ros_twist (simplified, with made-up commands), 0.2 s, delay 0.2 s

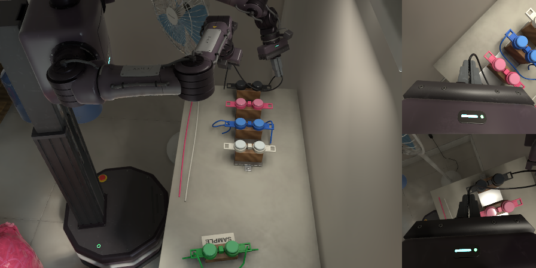R 538 110 196, 23 44 -87, 89 -46 0, 3. L 727 82 161, 24 -45 -86, -88 -47 0, 3. Base. Camera 304 -945 1057, 8 65 -76, 99 -13 -1

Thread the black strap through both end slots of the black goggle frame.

right_twist: {linear: {x: 0.000, y: 0.000, z: 0.000}, angular: {x: 0.00, y: 0.00, z: 0.00}}
right_gripper: {position: 0.000}
left_twist: {linear: {x: -0.004, y: -0.002, z: -0.006}, angular: {x: 0.00, y: 0.00, z: 0.00}}
left_gripper: {position: 0.000}
cmd_vel: {linear: {x: 0.000, y: 0.000}, angular: {z: 0.00}}
